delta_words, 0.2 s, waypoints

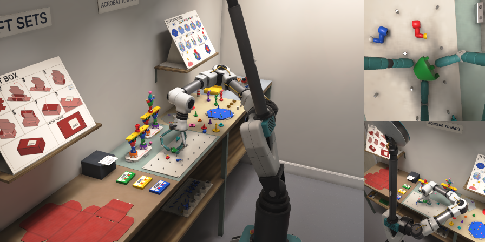R -41 1018 1869, -21 97 -12, -45 1 90, 43, tips 0 -28 168, 25 14 168, -24 14 166. Camera 1002, 0 40 91, 100 0 0

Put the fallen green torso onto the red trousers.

R left 1 down 1 tipaway 0 close 23t500507500i494496500m504497501
